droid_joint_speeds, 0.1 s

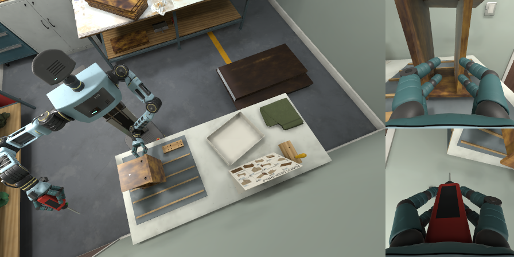R joints 106 105 -83 127 78 -68 -62, 463 -440 511, 74 -6 -67, 8 100 0, 35, tips 19 -27 129, 19 24 129, -19 25 130, -19 -24 130. L joints 55 11 -131 91 -49 -87 -145, 431 -41 183, 92 -40 0, -40 -91 -6, 32, tips 19 24 131, 19 -24 131, -19 -24 131, -19 24 131. Torso joints 868. Base. Camera 876 147 1335, -27 20 -94, 67 74 -4

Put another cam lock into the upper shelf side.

[0.00, 0.01, 0.00, 0.00, 0.00, 0.00, 0.00, 0.82, 0.000, 0.000, 0.000, 0.000, 0.000, 0.000, 0.000, 0.000, 0.000, 0.000, 0.000, 0.000, -0.05, 0.06, 0.13, 0.03, 0.06, 0.12, 0.36, 0.71, 0.000, 0.000, 0.000, 0.000, 0.000, 0.000, 0.000, 0.000, 0.000, 0.000, 0.000, 0.000, 0.000, 0.000, 0.000, 0.00]
